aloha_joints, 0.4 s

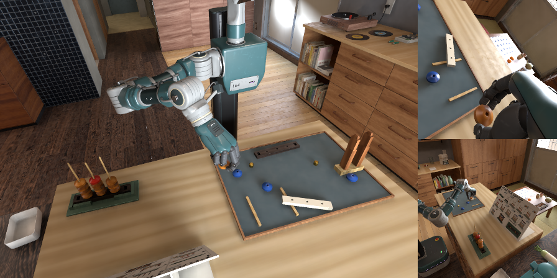R joints 86 69 -67 107 88 -71 8, 539 -240 968, 2 1 -100, 87 50 2, 28, tips 15 24 124, 24 67 125, 7 68 126, -10 41 61, -21 40 56. Torso joints 559. Base. Camera 980 -398 1444, -74 20 -64, 30 95 -6
[1.508, 1.199, -1.174, 1.863, 1.544, -1.244, 0.147, 0.29, 0.015, 0.024, 0.124, 0.024, 0.067, 0.125, 0.007, 0.068, 0.126, -0.010, 0.041, 0.061, -0.021, 0.040, 0.056, 0.559, 0.000, 0.000, 0.000]

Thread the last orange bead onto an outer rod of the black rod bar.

[1.509, 1.418, -1.122, 1.874, 1.600, -1.291, 0.113, 0.14, 0.016, 0.031, 0.123, 0.023, 0.065, 0.125, 0.007, 0.065, 0.125, -0.010, 0.041, 0.063, -0.021, 0.040, 0.057, 0.562, 0.000, 0.000, 0.000]
